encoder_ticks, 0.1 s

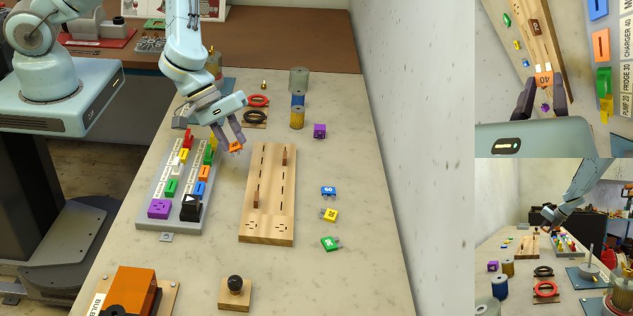R joints -17 56 -59 114 -55 -39 -6, 587 -253 95, 51 -35 -79, -82 9 -57, 27. Torso joints 507. Camera 709 -975 620, -11 79 -61, 99 14 0
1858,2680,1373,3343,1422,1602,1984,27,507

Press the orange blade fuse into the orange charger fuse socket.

1880,2660,1394,3364,1471,1574,2029,0,507
